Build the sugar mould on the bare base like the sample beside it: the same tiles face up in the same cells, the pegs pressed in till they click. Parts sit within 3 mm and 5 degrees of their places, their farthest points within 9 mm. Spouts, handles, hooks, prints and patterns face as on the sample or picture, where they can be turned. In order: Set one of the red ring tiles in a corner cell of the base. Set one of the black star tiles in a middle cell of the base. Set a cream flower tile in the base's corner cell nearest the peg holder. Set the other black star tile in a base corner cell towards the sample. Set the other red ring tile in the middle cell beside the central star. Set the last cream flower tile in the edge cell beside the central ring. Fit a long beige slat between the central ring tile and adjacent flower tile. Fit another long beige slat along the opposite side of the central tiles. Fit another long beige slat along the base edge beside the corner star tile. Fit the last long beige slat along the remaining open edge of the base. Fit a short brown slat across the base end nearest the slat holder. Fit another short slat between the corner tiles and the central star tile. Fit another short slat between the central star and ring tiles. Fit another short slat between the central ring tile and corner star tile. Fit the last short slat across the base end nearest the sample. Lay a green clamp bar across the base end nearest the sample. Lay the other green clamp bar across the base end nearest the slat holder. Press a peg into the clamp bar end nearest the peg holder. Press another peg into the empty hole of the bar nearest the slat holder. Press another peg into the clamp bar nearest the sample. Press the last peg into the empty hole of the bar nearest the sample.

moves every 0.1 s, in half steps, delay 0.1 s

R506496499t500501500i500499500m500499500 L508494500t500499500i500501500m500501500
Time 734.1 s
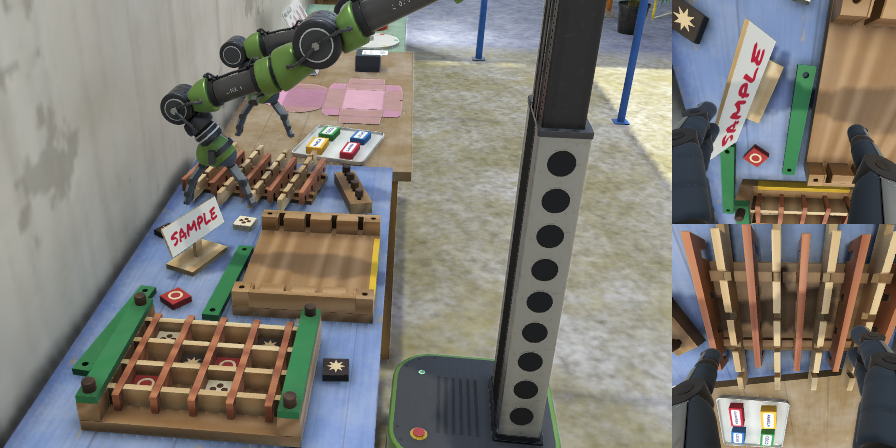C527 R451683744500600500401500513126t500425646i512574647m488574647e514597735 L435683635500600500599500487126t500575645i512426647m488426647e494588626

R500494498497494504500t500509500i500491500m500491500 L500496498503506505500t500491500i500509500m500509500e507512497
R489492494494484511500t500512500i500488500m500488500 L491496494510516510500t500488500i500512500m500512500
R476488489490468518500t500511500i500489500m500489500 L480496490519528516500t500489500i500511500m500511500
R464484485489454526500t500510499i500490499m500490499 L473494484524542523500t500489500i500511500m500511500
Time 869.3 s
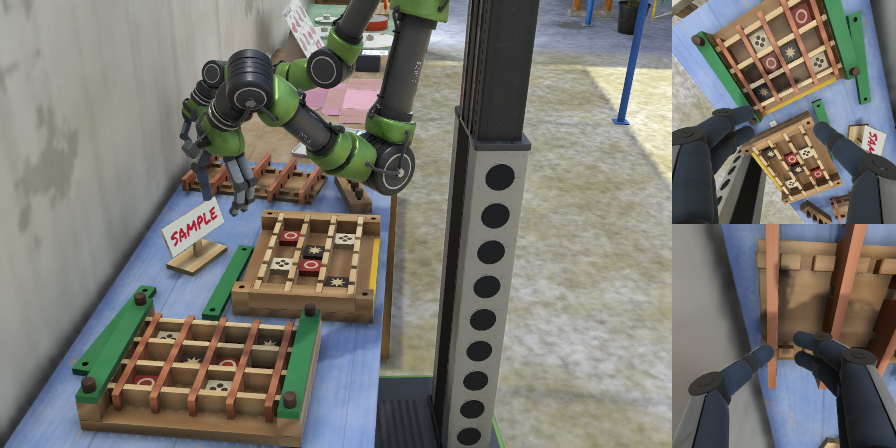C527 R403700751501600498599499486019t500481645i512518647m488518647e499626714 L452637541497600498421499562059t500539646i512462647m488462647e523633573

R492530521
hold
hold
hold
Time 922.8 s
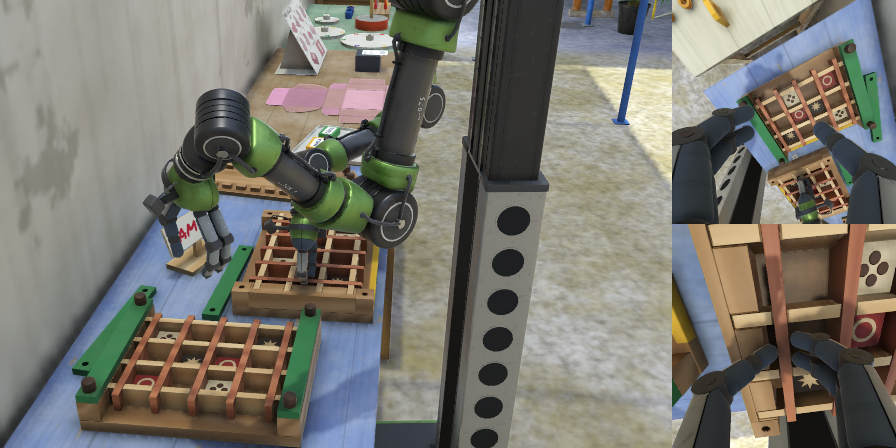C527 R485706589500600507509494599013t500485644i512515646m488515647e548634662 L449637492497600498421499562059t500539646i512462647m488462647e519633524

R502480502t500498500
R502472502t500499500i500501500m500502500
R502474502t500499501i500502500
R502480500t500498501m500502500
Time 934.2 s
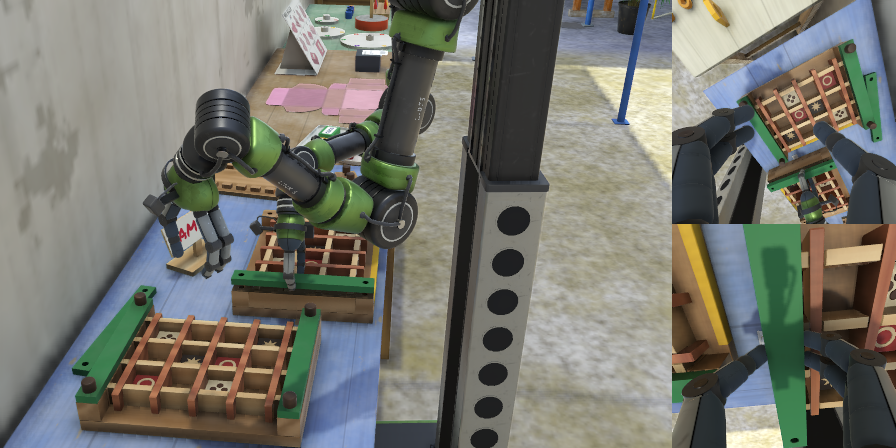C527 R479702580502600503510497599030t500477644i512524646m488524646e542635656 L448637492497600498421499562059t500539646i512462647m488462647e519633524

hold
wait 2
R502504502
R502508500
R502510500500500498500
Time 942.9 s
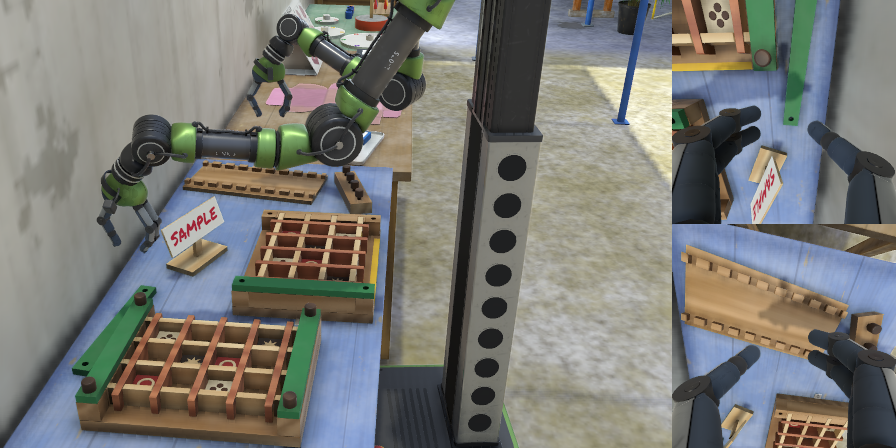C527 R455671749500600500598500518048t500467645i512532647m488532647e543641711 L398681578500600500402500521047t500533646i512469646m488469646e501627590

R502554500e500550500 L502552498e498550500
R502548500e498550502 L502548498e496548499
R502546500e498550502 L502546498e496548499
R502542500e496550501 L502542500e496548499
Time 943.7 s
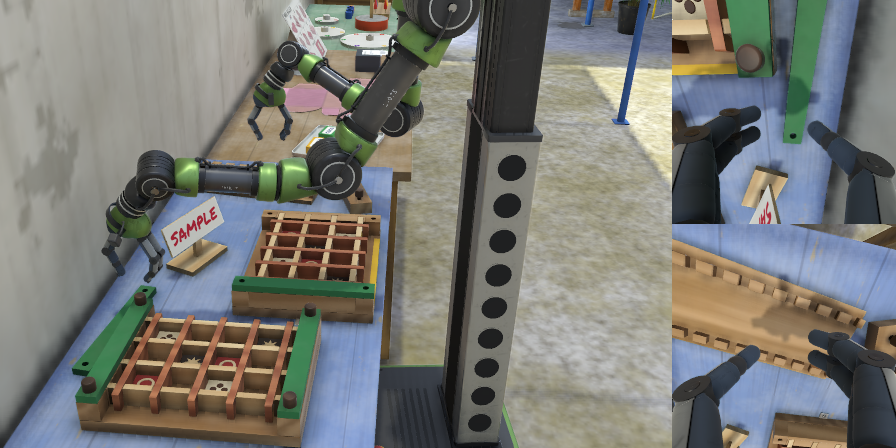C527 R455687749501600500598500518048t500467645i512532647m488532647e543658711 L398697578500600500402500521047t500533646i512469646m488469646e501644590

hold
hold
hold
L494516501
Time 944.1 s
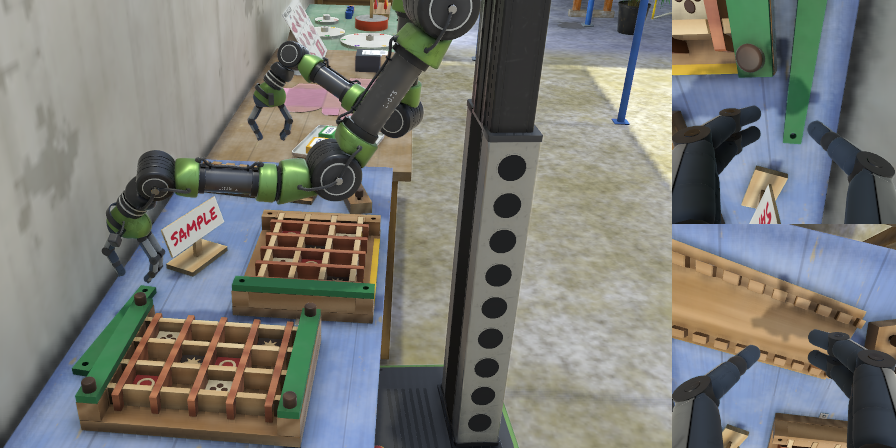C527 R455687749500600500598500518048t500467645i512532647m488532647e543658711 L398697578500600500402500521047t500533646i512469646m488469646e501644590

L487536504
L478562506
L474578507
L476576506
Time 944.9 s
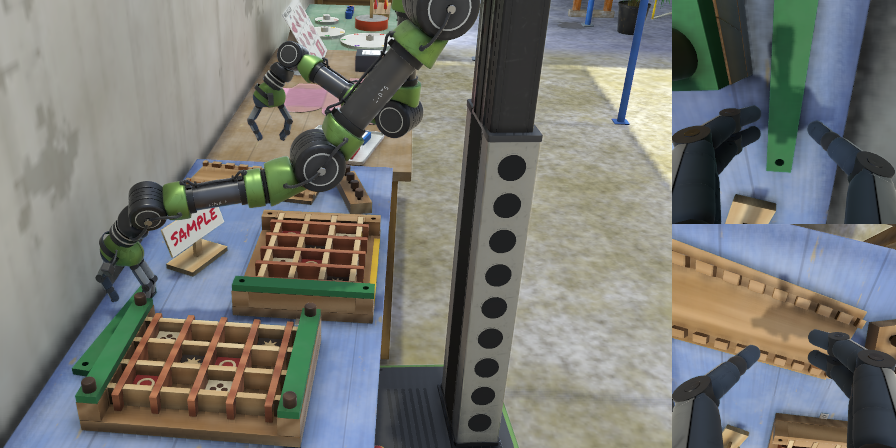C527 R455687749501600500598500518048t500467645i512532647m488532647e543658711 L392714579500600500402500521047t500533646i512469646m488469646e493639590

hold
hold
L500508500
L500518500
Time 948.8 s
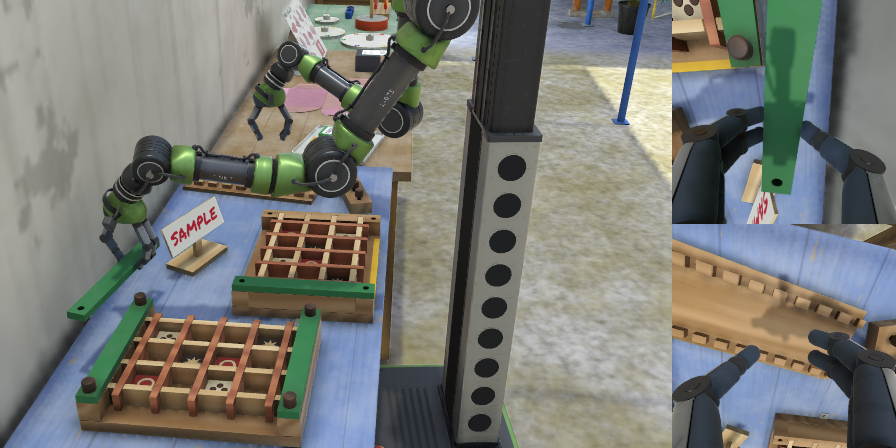C527 R455687749501600500598500518048t500467645i512532647m488532647e543658711 L396688583499600496404500526030t500522644i512475646m488475646e499643592

L589432565500532498500
L608468581498540498500
L619486587498542498500
L625498592500544498500
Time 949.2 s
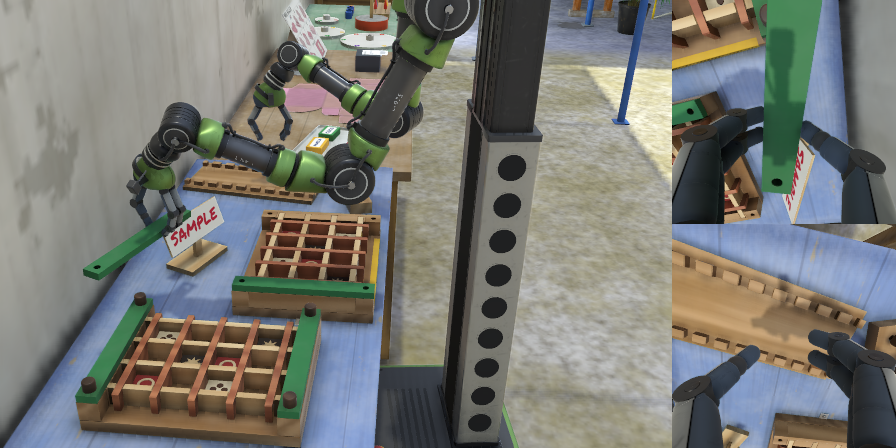C527 R455687749501600500598500518048t500467645i512532647m488532647e543658711 L412677594498600496410500544030t500522644i512475646m488475646e508649595

L625500592500546498500
L625502592500546498500
L625502592500546498500t500471487i500528489m500527489
L626502592501546496500
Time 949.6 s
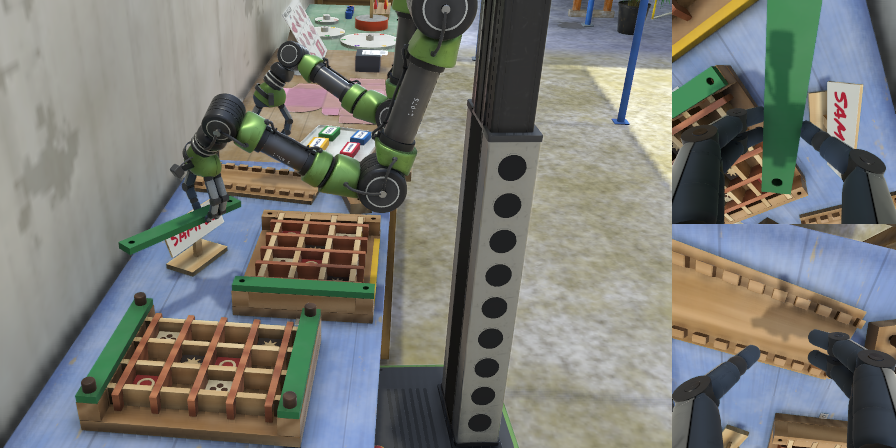C527 R455687749500600500598500518048t500467645i512532647m488532647e543658711 L433677610497600496426500567030t500522644i512475646m488475646e525655599

L626500592501546496500
L626500592500544498500
L625500592500544498500
L625502592500546498500
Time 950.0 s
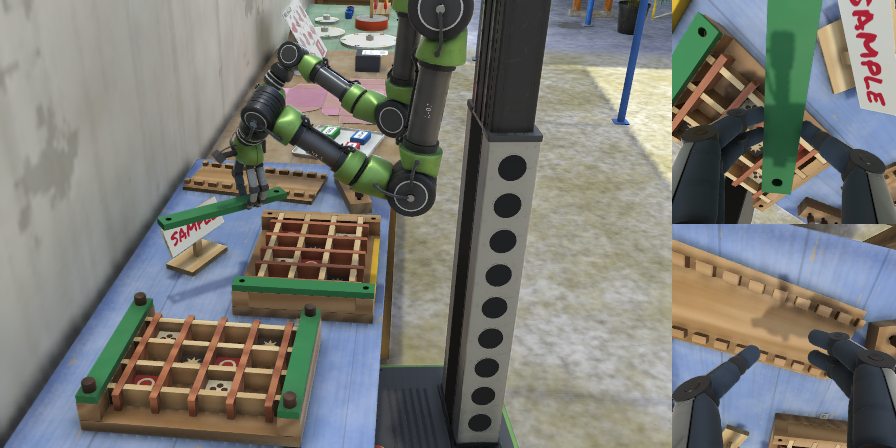C527 R455687749501600500598500518048t500467645i512532647m488532647e543658711 L455677626497600496446501584030t500522644i512475646m488475646e541658601

L625502592500546498500
L626502592500546498500
L627502590500544498500
L625506590500544498500
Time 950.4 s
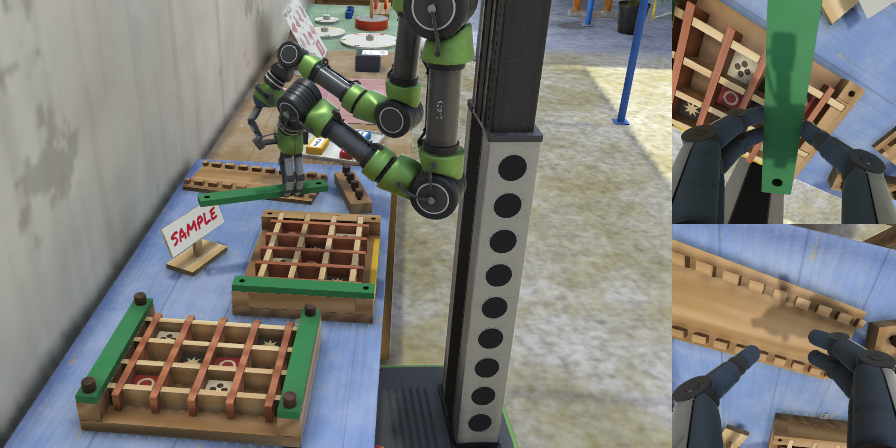C527 R455687749500600500598500518048t500467645i512532647m488532647e543658712 L477677642496600496472502596030t500522644i512475646m488475646e554658598

L619516587502544498500
L607548578502540498500
L591584567502532498500
L575606554500526498500
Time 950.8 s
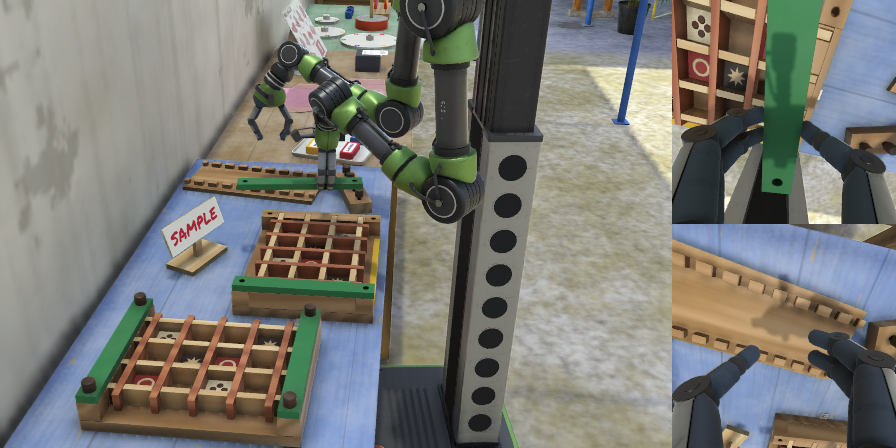C527 R455687749500600500598500518048t500467645i512532647m488532647e543658712 L497682657496600497497503600030t500522644i512475646m488476646e561657591

L559606540500520498500
L542588527502514500500
L527568518502510500500
L515540509
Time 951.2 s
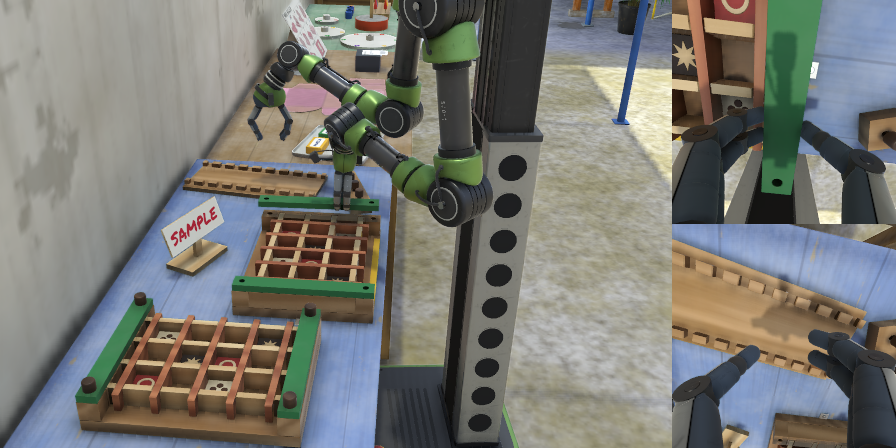C527 R455687749500600500598500518048t500467645i512532647m488532647e543658712 L506699664496600497508503600030t500522644i512475646m488476646e563656584

L505518503t500472488i500528488
hold
hold
L502500498
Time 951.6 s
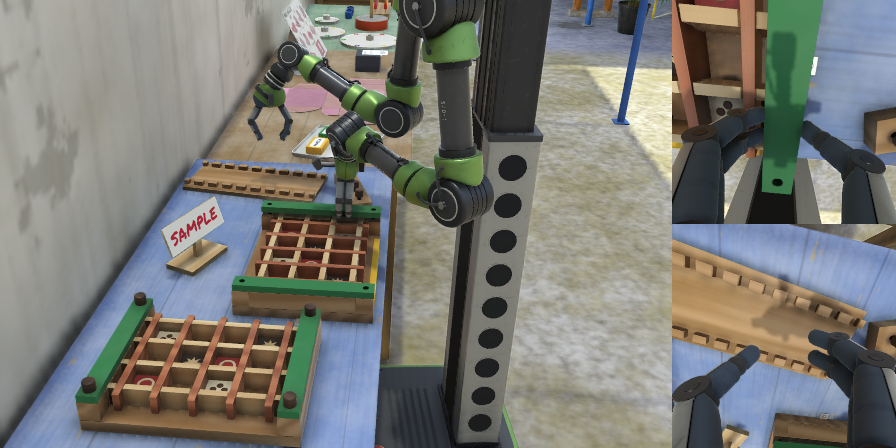C527 R455687749500600500598500518048t500467645i512532647m488532647e543658712 L507703664496600498510502599030t500523644i512476646m488476646e564656583

hold
hold
hold
L502500498
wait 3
L502502498
L502506498500498500500
L502510498
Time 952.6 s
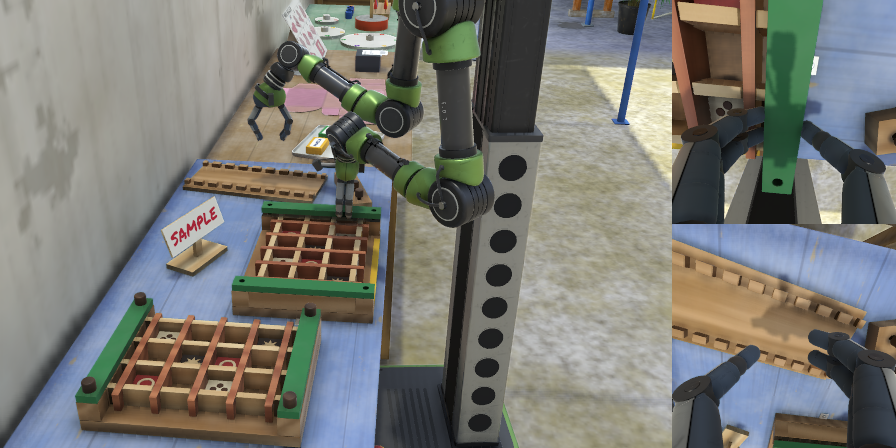C527 R455687749500600500598500518048t500467645i512532647m488532647e543658712 L507703664497600498510502599030t500523644i512476646m488476646e564656583

L502508500
hold
hold
L502500498
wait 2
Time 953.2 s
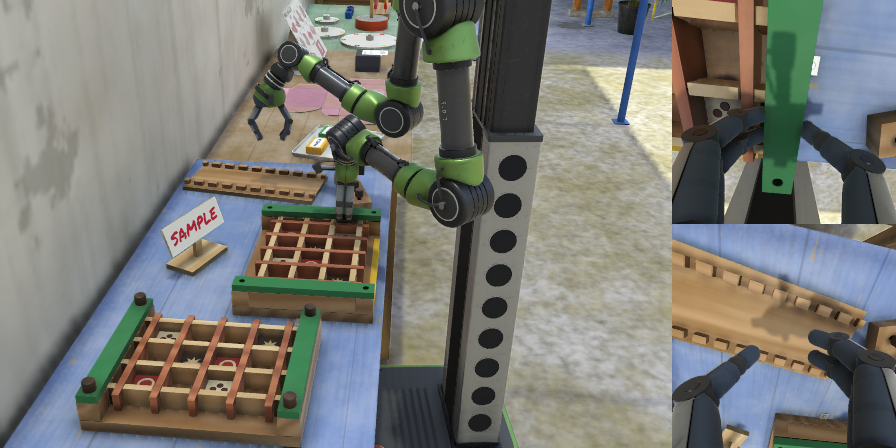C527 R455687749500600500598500518048t500467645i512532647m488532647e543658712 L507705664497600498509502600030t500523644i512476646m488476646e564656583

L502502498t500485495i500515495m500514495
Lt500501500i500501500m500501500
Lt500501500i500499500m500499500
Lt500502500i500497500m500497500
Lt500502500i500496500m500496500
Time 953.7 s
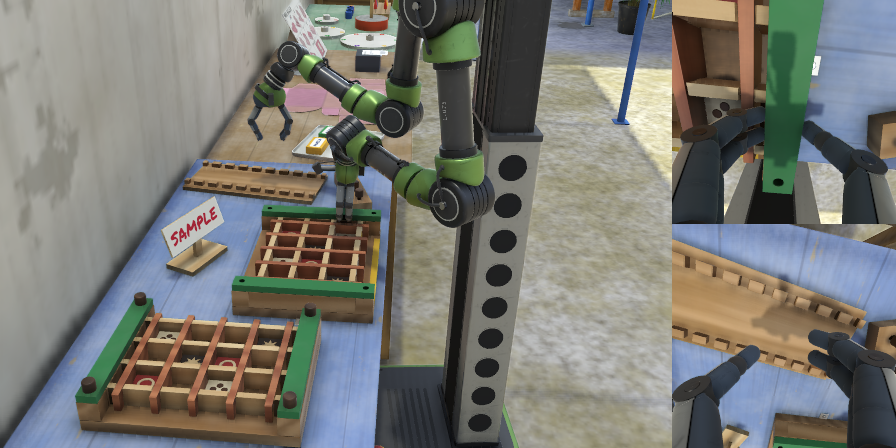C527 R455687749500600500598500518048t500467645i512532647m488532647e543658712 L507705664497600498509502600034t500525645i512475646m488475646e564656583

Lt500506500i500494500m500494500
Lt500506500i500496500m500496500
L502500500
L502496500i500499500
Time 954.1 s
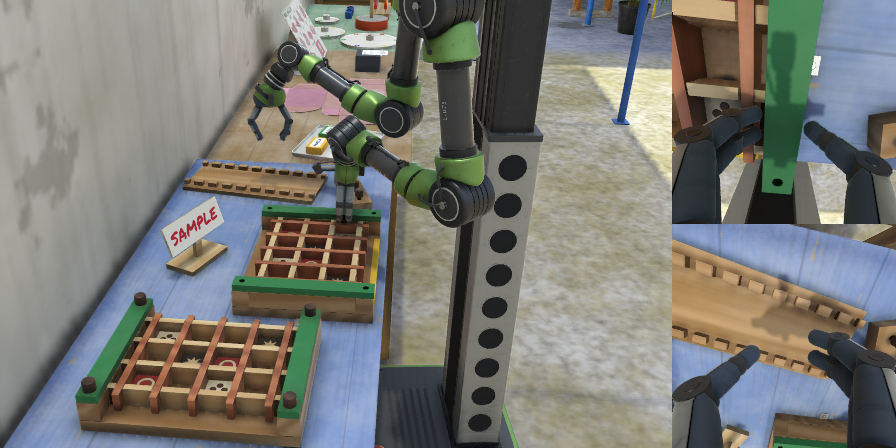C527 R455687749500600500598500518048t500467645i512532647m488532647e543658712 L507705664497600498509502600044t500530645i512469646m488470646e564656583

L502486500
L502478498
L502472498
L500476498t500501501m500499501
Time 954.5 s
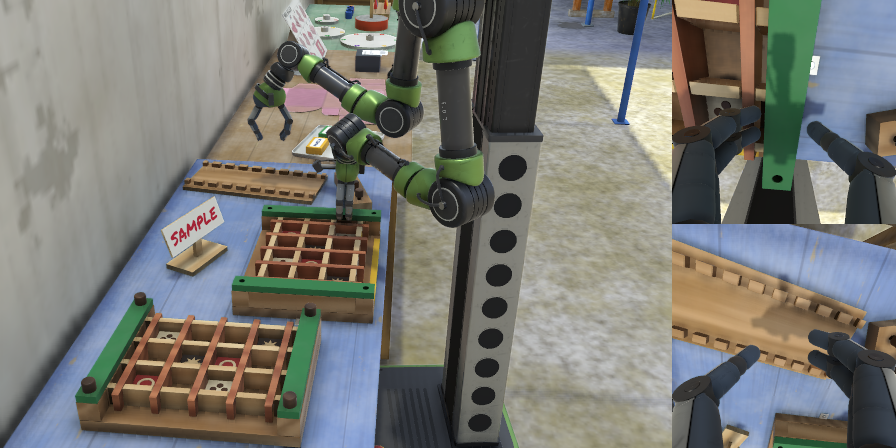C527 R455687749500600500598500518048t500467645i512532647m488532647e543658712 L508704664497600498509502600046t500532645i512469646m488469646e564656583

L500484500
hold
hold
hold
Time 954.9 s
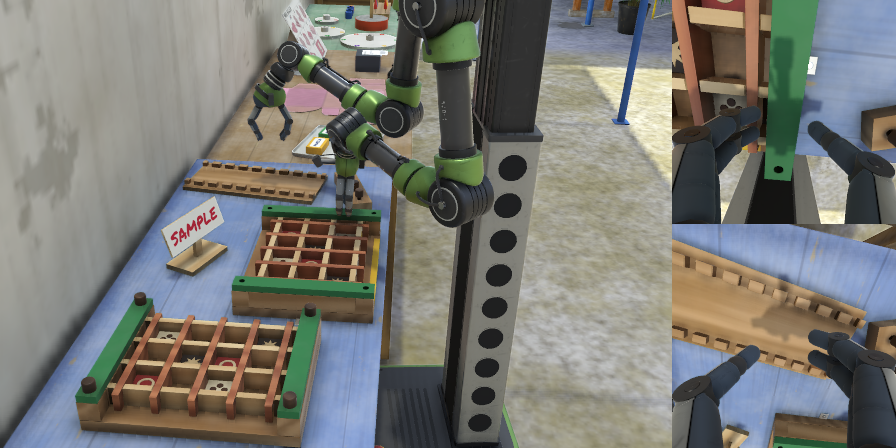C527 R455687749500600500598500518048t500467645i512532647m488532647e543658712 L507700664497600498509502600048t500533646i512469646m488468647e564656583

L500482498t500496500i500503501m500504500
L492464498t500495500i500505501m500506500
L464454497500494500500t500495500i500505500
L429456496500488498500t500494500i500506500m500506500
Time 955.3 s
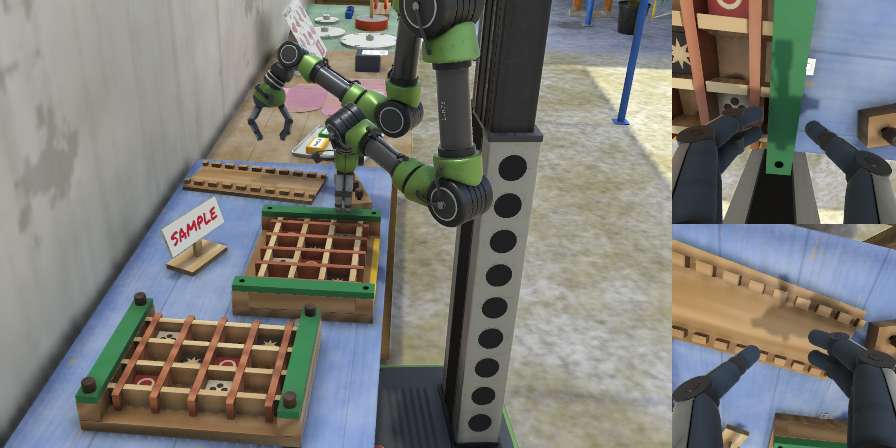C527 R455687749500600500598500518048t500467645i512532647m488532647e543658712 L506697664497600498509502600041t500530646i512472647m488472647e563656584

L391468493500482498500t500496499i500504499m500504499
L367482492500478498500t500487496i500511497m500510497
L353492489502474498500t500495499i500504499m500504499
L351496489502474498500t500490497i500507498m500508498
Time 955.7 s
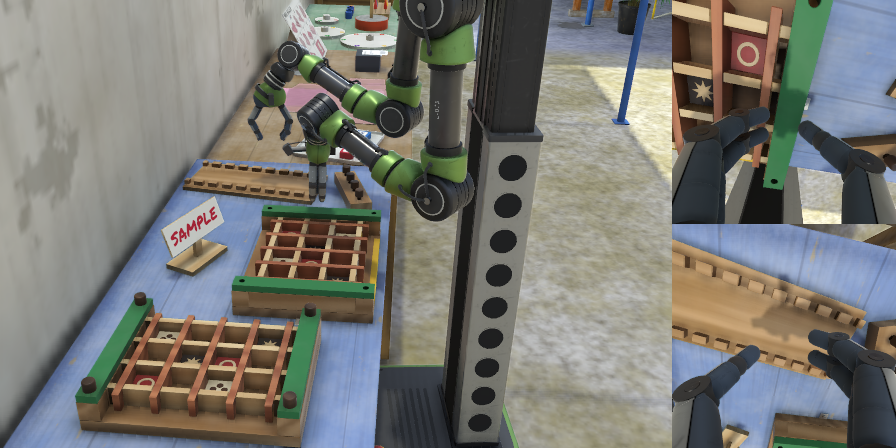C527 R455687749500600500598500518048t500467645i512532647m488532647e543658712 L487692663498600498498502600024t500520644i512480645m488479645e556658594

L362502489502476498500t500505502i500496501m500497501
L380510490500480500500
L412522493500484500500m500495502
L444530495i500498501
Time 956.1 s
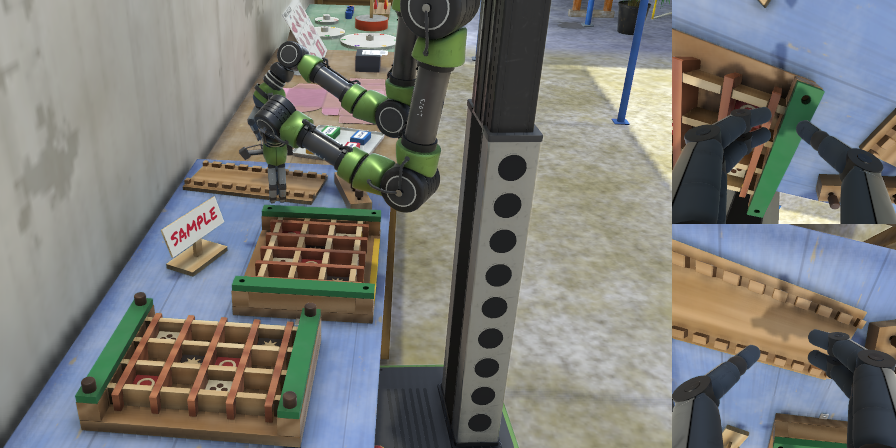C527 R455687749500600500598500518048t500467645i512532647m488532647e543658712 L463693662500600499483501599027t500522645i512478646m488479646e541658604

L474524497502494502500
L490512498
hold
hold
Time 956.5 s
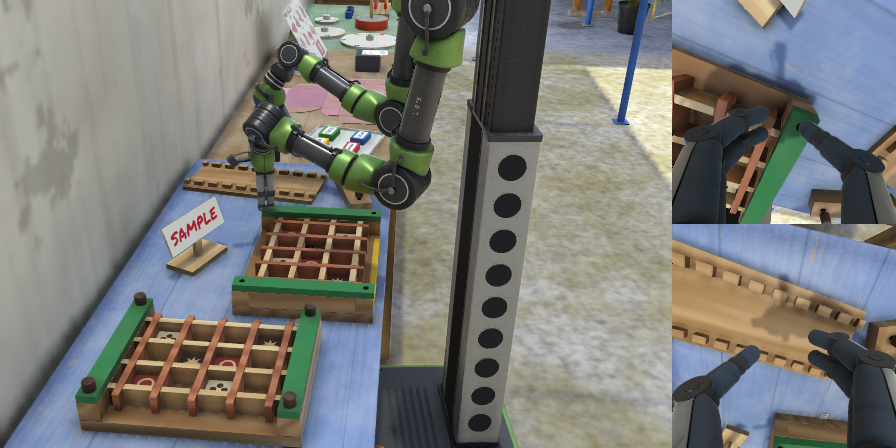C527 R455687749500600500598500518048t500467645i512532647m488532647e543658711 L457697662500600500480500598030t500524645i512477647m488477647e537657606

hold
L502498500
B495496500
B486490500
B476483500
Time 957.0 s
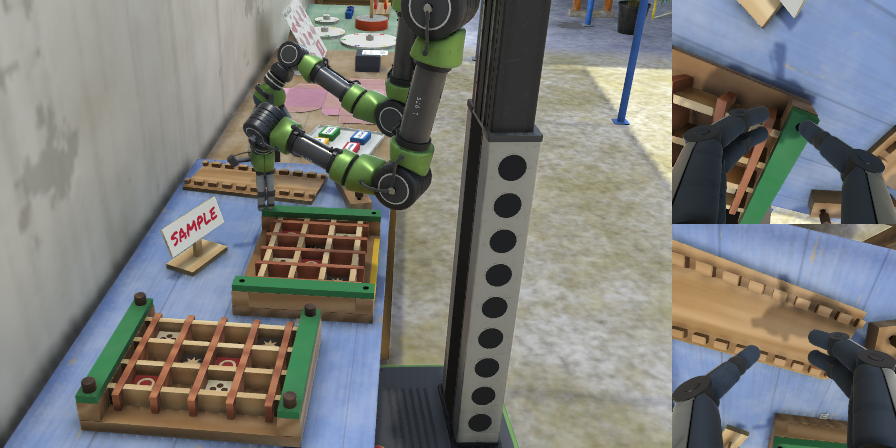C527 R455687750501600500598499518048t500467645i512532647m488532647e544658712 L458697662500600500480500598030t500524645i512477647m488477647e537657607

B467477500
B460471500
B454467500
B450465501
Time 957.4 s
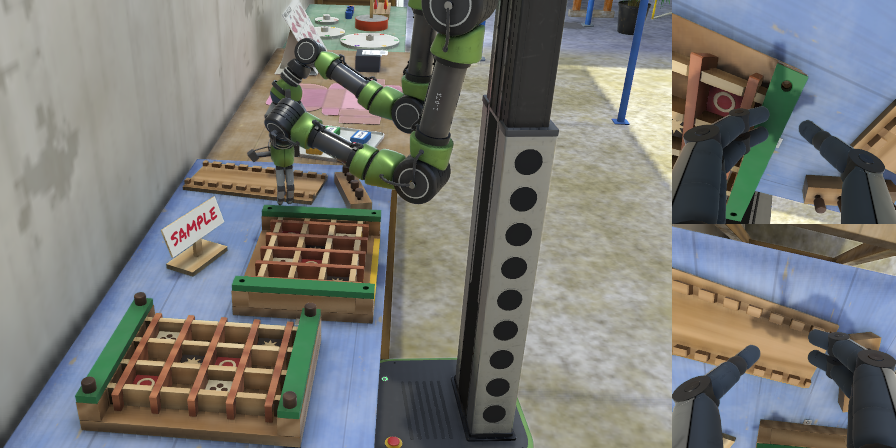C527 R469687759501600500598499518048t500467645i512532647m488532647e557658722 L471697672500600500480500598030t500524645i512477647m488477647e551657616

L498500500 B448463501
B448463500
B450464500
B453467500
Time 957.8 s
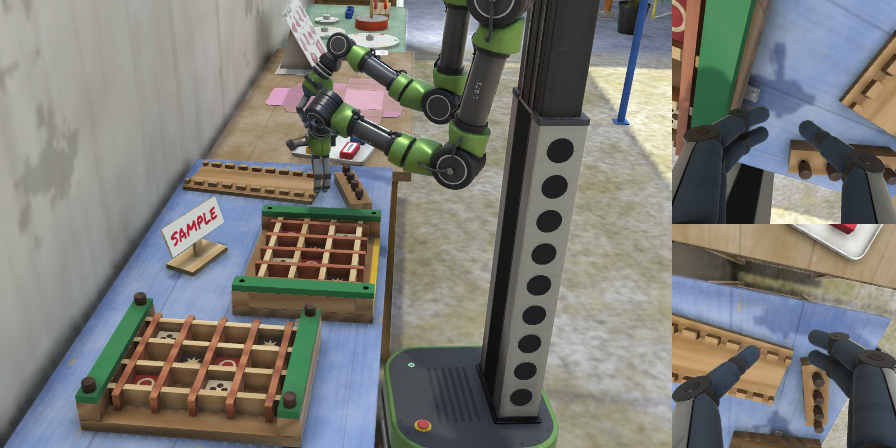C527 R491687777500600500598500518048t500467645i512532647m488532647e579658739 L493697689500600500480500598030t500524645i512477647m488477647e573657633

B459471500
B465475500
B473481501
B483487501
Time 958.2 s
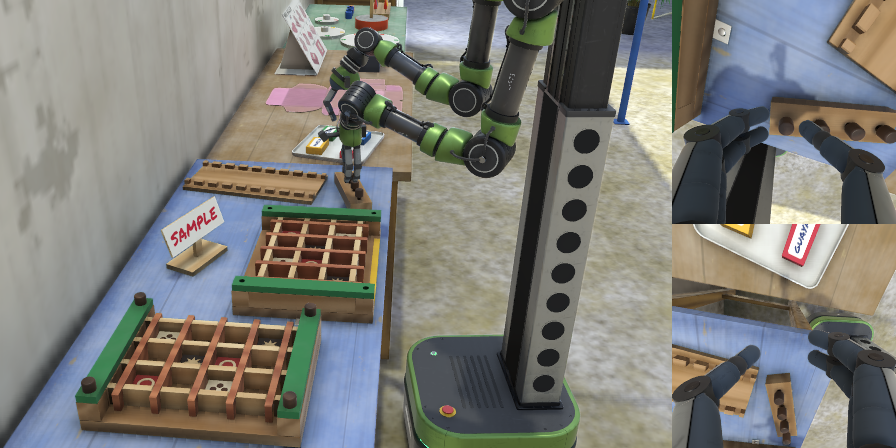C527 R509687791500600500598500518048t500467645i512532647m488532647e597658753 L512696703499600500480500598030t500524645i512477647m488477647e591657647

B493494500
hold
hold
hold
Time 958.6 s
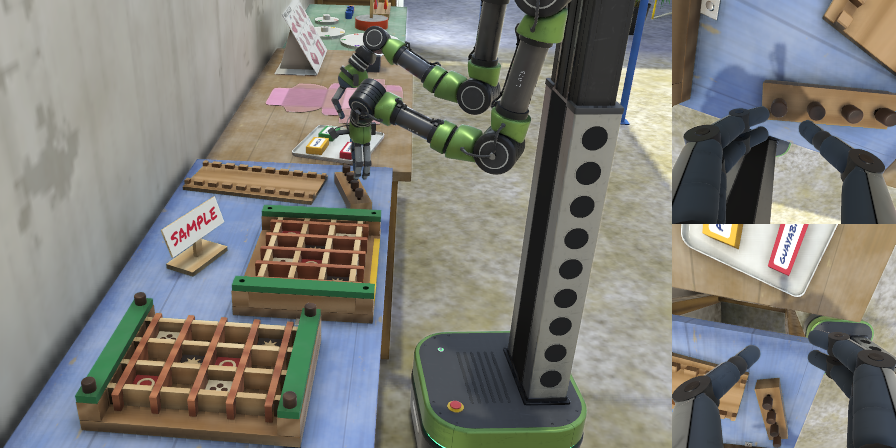C527 R514687794500600500598500519048t500467645i512532647m488532647e601658756 L516696707499600500479500598030t500524645i512477647m488477647e595657651

hold
hold
hold
hold
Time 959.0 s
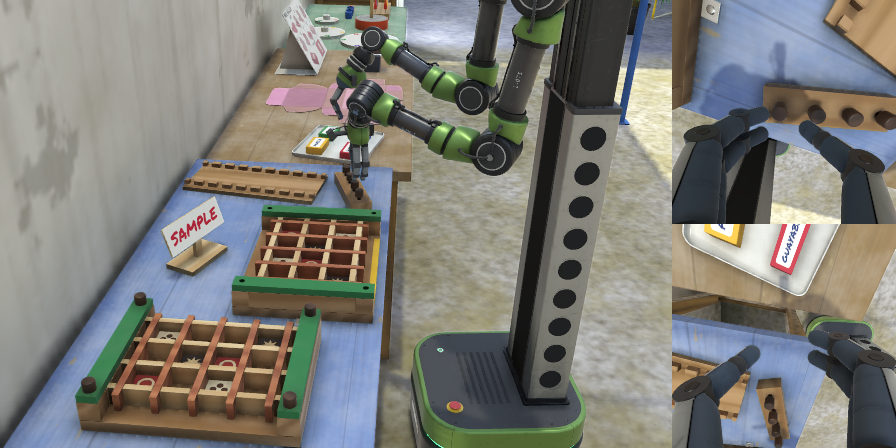C527 R513687794500600500598500518048t500467645i512532647m488532647e601658756 L516697706500600500479500598030t500524645i512477647m488477647e595657651

hold
L500490498
L503484496
L507504497
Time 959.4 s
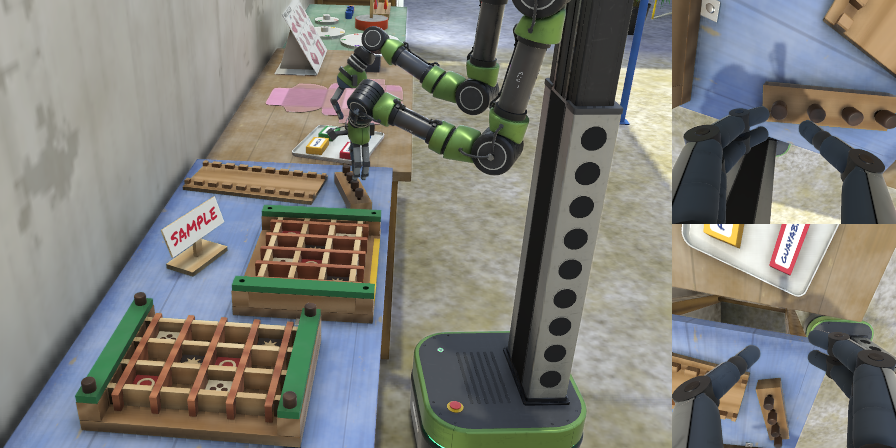C527 R513687794501600500598500519048t500467645i512532647m488532647e601658756 L516696706500600500479500598030t500524645i512477647m488477647e595657651

L509532496
L509548496
L507542495
L505528497
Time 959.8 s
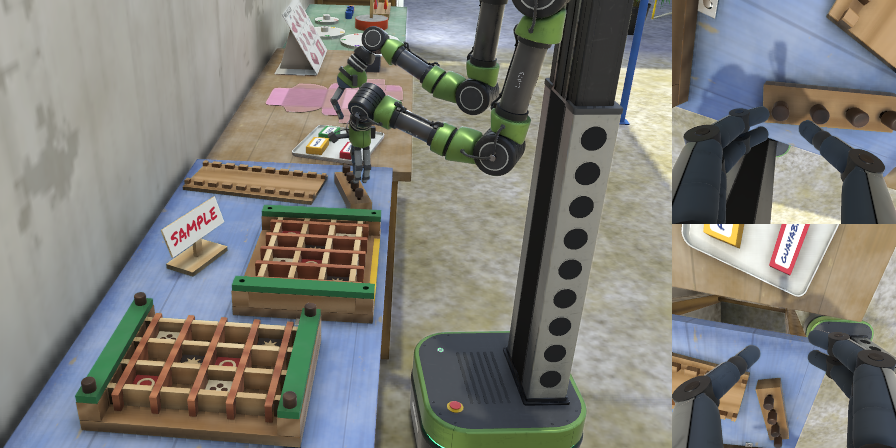C527 R513687794500600500598500519048t500467645i512532647m488532647e601658756 L517700706500600500479500598030t500524645i512477647m488477647e597657650

hold
hold
hold
L502498498
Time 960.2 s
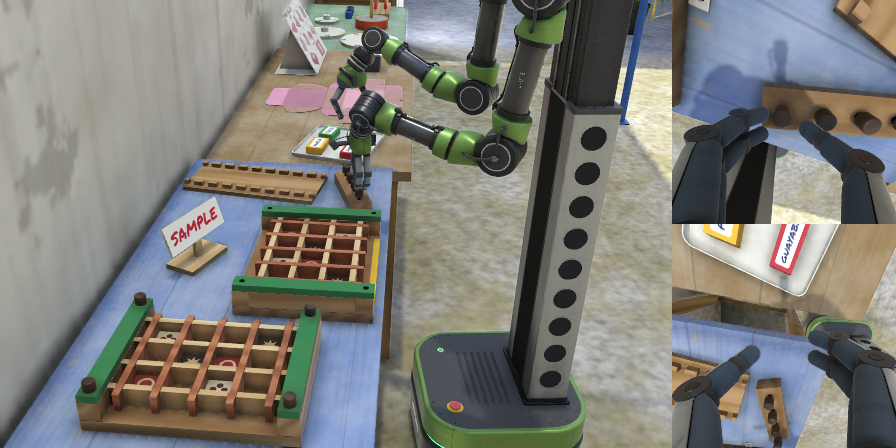C527 R513687794500600500598500519048t500467645i512532647m488532647e601658756 L517703706500600500479500598030t500524645i512477647m488477647e597658650

hold
hold
L500498498
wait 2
L502508498
L502518498500502500500
L502526498
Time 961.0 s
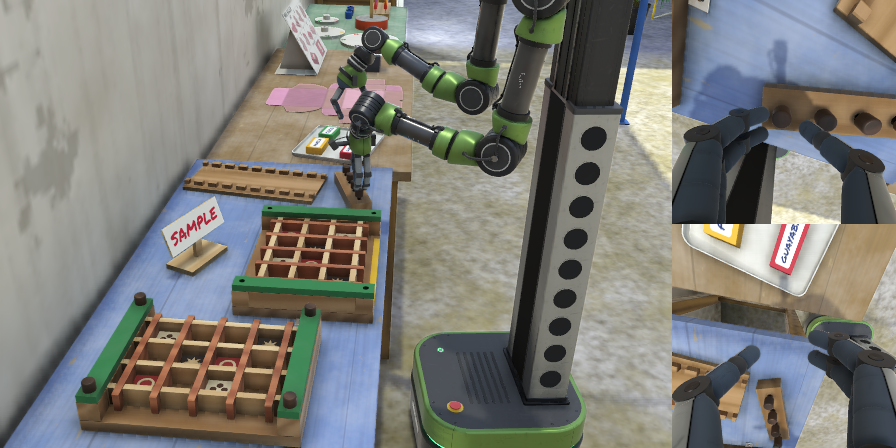C527 R513687794500600500598500519048t500467645i512532647m488532647e601658756 L517704706500600500479500598030t500524645i512477647m488477647e597658650

L502528498
L502520498
hold
hold
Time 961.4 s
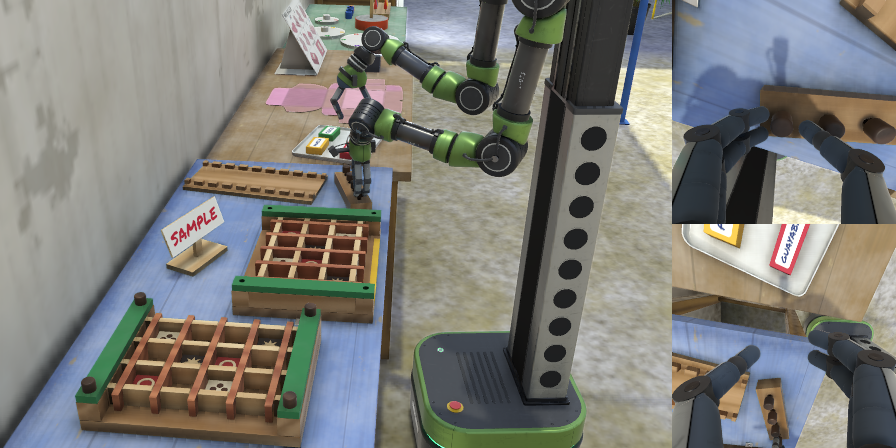C527 R513687794500600500598500519048t500467645i512532647m488532647e601658756 L517708706500600500480500598030t500524645i512477647m488477647e598658650

hold
L502500498t500496500i500504500m500505500
L502502500t500495500i500505500m500506500
Lt500495500i500505500m500506500
Lt500495500i500505500m500506500
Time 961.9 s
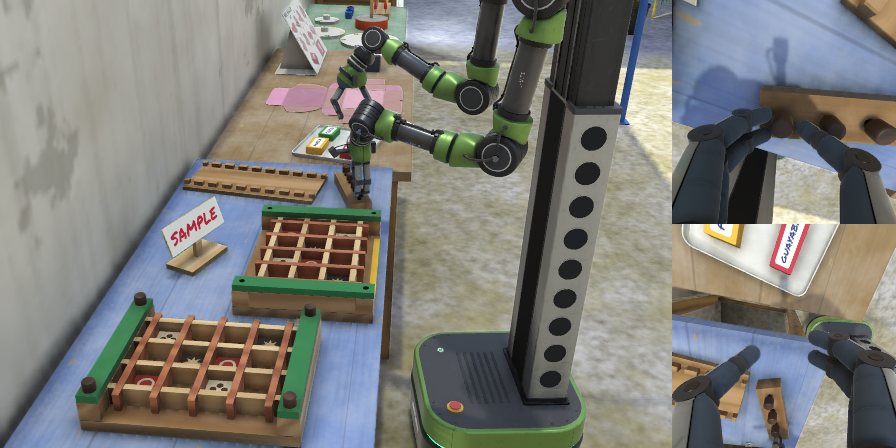C527 R513687794500600500598500519048t500467645i512532647m488532647e601658756 L517709706500600500480500598023t500520645i512480647m488481647e598658650

L502498498t500495500i500505500m500506500
Lt500498500i500505500m500501500
Lt500501500i500505500
L502496498t500487495i500509497m500511496
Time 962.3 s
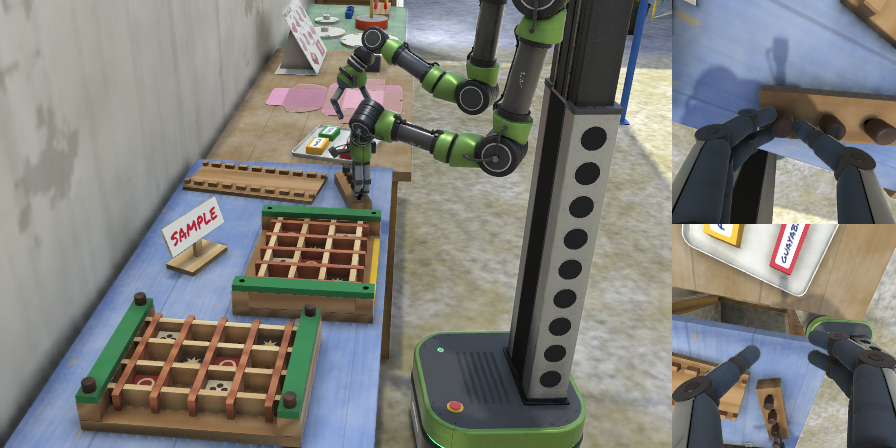C527 R513687794500600500598500519048t500467645i512532647m488532647e601658756 L517709706500600500480500598017t500518646i512484647m488484648e598658650

L502482498t500476488i500516492m500520491
L502466498t500475488i500516492m500520492
L502450498i500517492m500520491
L501438496500498500500t500478490
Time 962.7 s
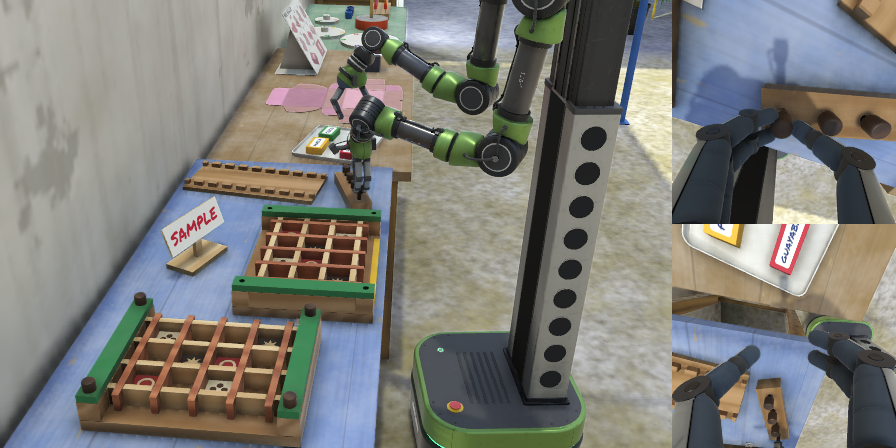C527 R513687794500600500598500519048t500467645i512532647m488532647e601658756 L517705706500600500480500598013t500515644i512486646m488485647e598658650

L505430474498496500500
L511428445498492500500
L520432410496486497500
L525438385495482497500t500476488i500520491m500523490
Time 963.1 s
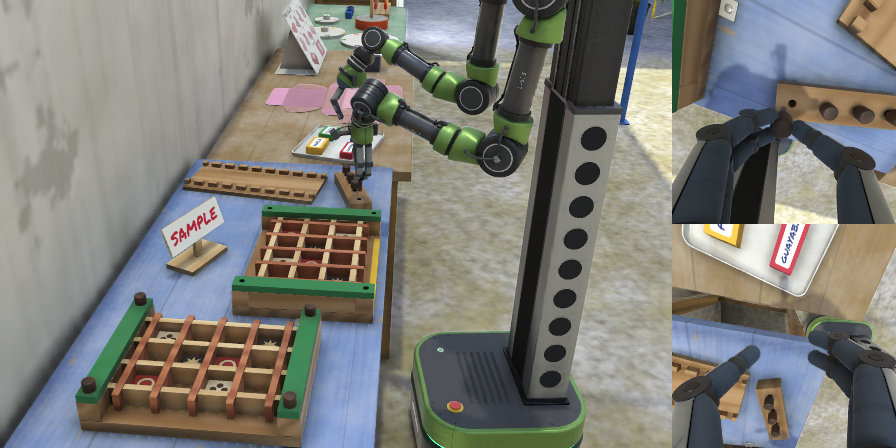C527 R513687794501600500598500519048t500467645i512532647m488532647e601658756 L518693700500600499477501597013t500515644i512486646m488485647e598658649

L528446369493480496500t500473485i500522489m500525488
L527454363492480498500t500470483i500525488m500527487
L526476371492480498500
L523502386493482496500
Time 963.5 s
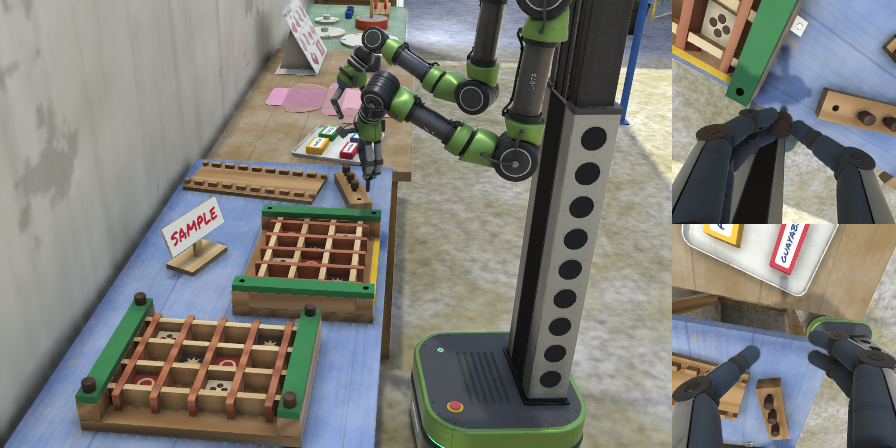C527 R513687794500600500598500519048t500467645i512532647m488532647e601658756 L522684677501600496466504594012t500514644i512486646m488485647e605658645

L516524418495488497500t500471484
L510532447496492499500
L507526475t500473486i500523489m500526488
Lt500478490i500519492m500521491
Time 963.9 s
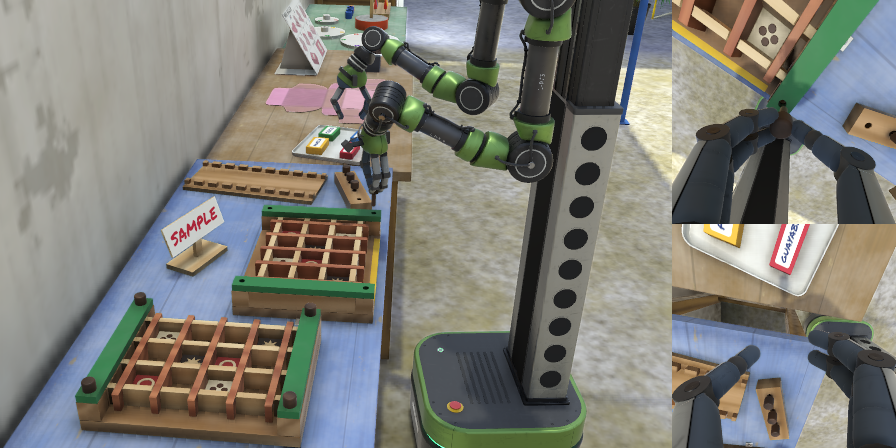C527 R513687794500600500598500519048t500467645i512532647m488532647e601658756 L525688663503600494459507591012t500514644i512486646m488485647e611658644

L503504496498500500500t500480491i500518492
hold
hold
L502504500504500501500
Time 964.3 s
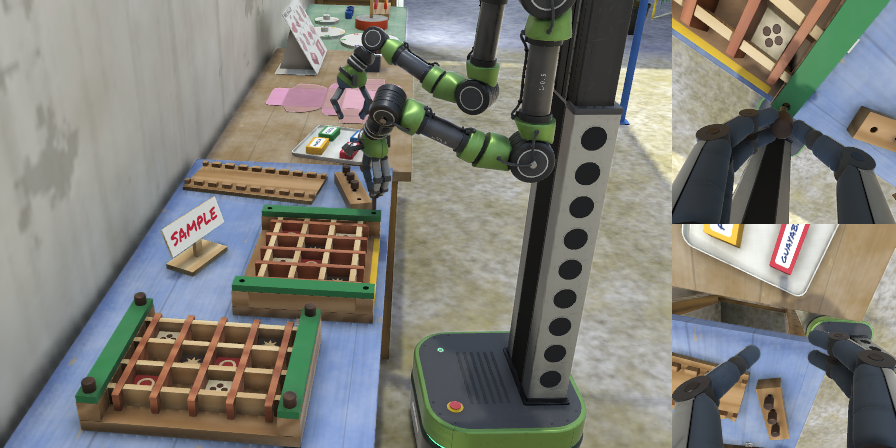C527 R513687794500600500598500519048t500467645i512532647m488532647e601658756 L525689663503600493458508591012t500515644i512486646m488485647e612658644

L504512501505500503500
L504518501
L502520498
L502520498
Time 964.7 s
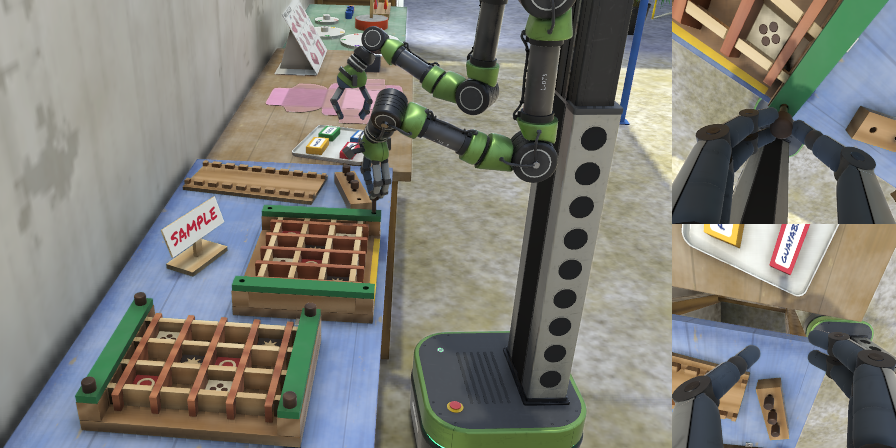C527 R513687794500600500598500519048t500467645i512532647m488532647e601658756 L525691663502600495459505591012t500515644i512486646m488485647e614658644

L500520498
L500520498
L500522498
L502524500
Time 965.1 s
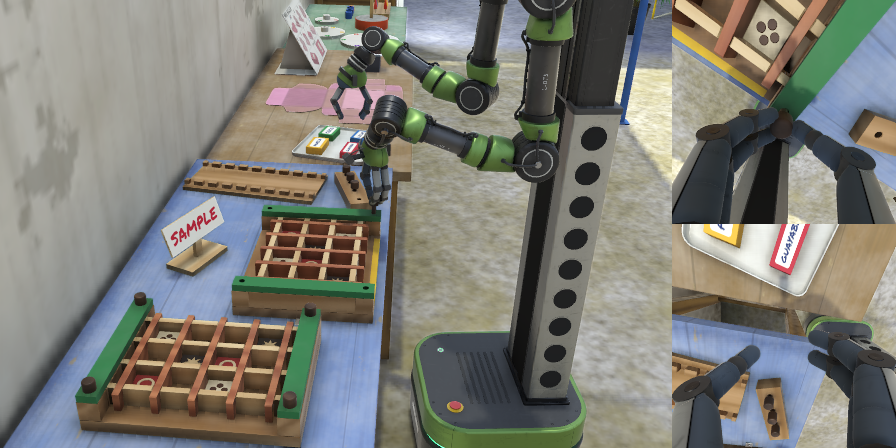C527 R513687794500600500598500519048t500467645i512532647m488532647e601658756 L525695663502600495458505591012t500515644i512486646m488485647e615658644

L504530501t500478489i500519491m500522490
Lt500475488i500522490m500524489
L504516499t500472485i500524488m500526487
Lt500471485i500525488m500527487
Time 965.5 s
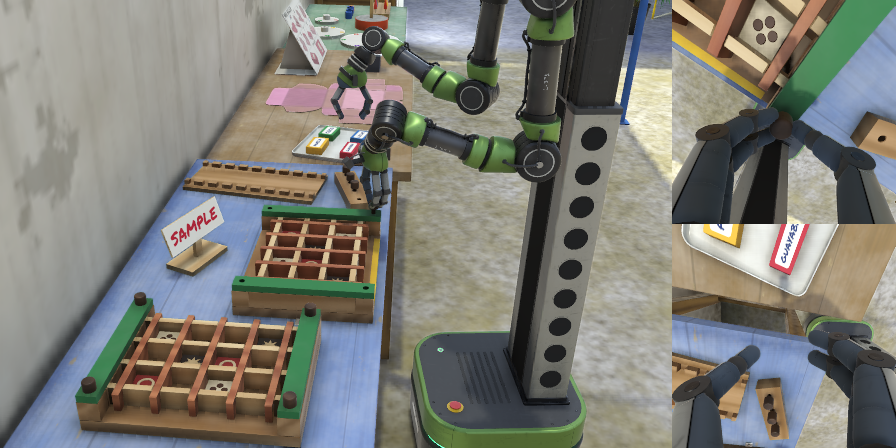C527 R513687794500600500598500519048t500467645i512532647m488532647e601658756 L525697663501600495458505591012t500515644i512486646m488485646e615658644

hold
hold
L503520496
L503528496
L502532498t500470483i500524489
